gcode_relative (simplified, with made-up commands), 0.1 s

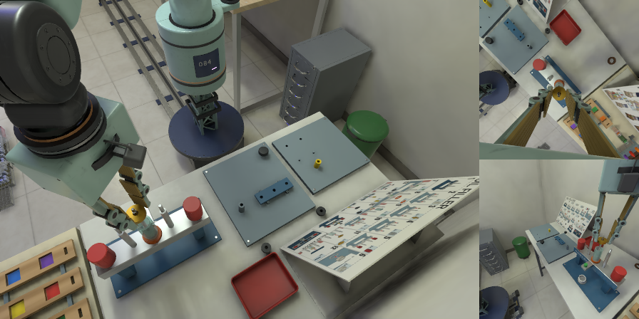R 840 -480 274, 0 0 -100, 64 -77 0, 37. Base. Camera 1126 -412 764, -48 28 -83, 51 86 0

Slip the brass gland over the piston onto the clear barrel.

G91 G1 X0.0 Y-0.1 Z-2.5 A0.0 B0.0 C0.0 S30.8
